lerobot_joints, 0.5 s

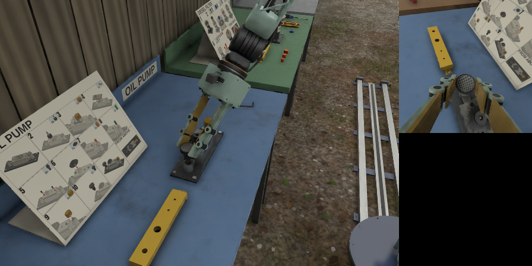R joints -13 45 107 95 28 46, 870 360 103, 32 56 -77, 86 -51 0, 45. Torso joints 143. Camera 581 1038 700, 28 -75 -60, -94 -35 -1
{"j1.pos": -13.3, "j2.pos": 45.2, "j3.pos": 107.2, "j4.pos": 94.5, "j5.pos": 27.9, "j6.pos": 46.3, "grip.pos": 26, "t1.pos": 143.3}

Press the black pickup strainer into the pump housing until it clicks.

{"j1.pos": -13.2, "j2.pos": 45.8, "j3.pos": 107.2, "j4.pos": 95.8, "j5.pos": 28.0, "j6.pos": 44.8, "grip.pos": 18, "t1.pos": 143.3}
